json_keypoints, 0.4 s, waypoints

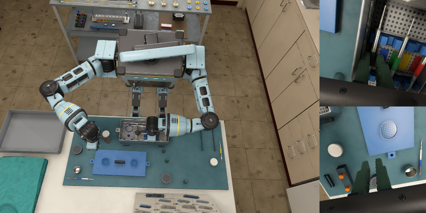R 494 -273 163, 1 0 -100, 100 0 1, 12. L 406 24 45, 5 -1 -100, -100 0 -5, 12. Base. Camera 892 14 1358, -48 4 -88, -2 100 5
{"right": {"points": [493.2, -273.4, 282.5, 477.9, -273.5, 162.4, 510.4, -273.5, 162.6]}, "left": {"points": [400.3, 25.3, 164.8, 389.7, 24.1, 44.2, 422.1, 24.1, 45.7]}, "base": [0.0, 0.0, 0.000]}

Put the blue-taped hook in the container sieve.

{"right": {"points": [562.8, -321.5, 242.8, 543.5, -321.5, 122.6, 583.9, -321.5, 122.9]}, "left": {"points": [401.2, 34.2, 228.7, 390.8, 32.6, 108.1, 423.2, 33.7, 109.6]}}
